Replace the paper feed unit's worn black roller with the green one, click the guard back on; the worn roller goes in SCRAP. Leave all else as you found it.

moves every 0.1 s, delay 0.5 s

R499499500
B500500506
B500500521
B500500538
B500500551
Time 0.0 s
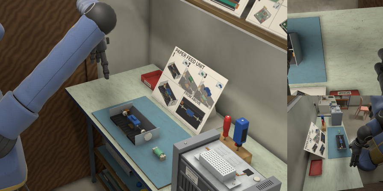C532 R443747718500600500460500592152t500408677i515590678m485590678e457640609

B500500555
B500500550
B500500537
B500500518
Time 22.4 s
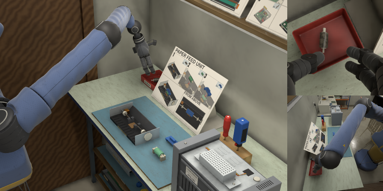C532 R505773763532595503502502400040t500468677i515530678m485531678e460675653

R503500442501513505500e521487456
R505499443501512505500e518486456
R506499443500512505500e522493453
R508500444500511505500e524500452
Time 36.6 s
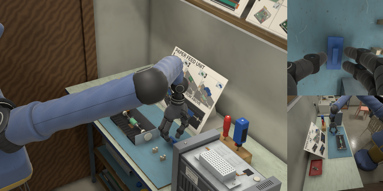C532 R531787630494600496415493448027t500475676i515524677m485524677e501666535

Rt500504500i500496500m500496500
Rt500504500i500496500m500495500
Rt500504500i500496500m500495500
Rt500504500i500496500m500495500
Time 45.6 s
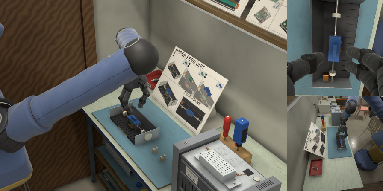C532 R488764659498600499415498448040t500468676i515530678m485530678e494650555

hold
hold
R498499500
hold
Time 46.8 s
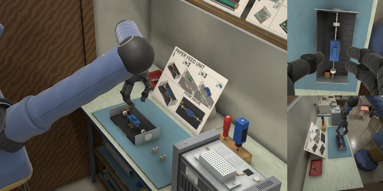C532 R490755655500600500415500448040t500468676i515531678m485531678e490645547

hold
hold
hold
hold
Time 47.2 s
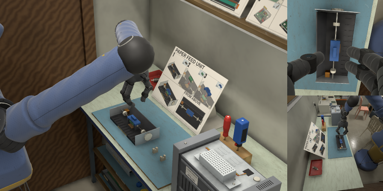C532 R490755655500600500415500448040t500468676i515531678m485531678e490645547

done
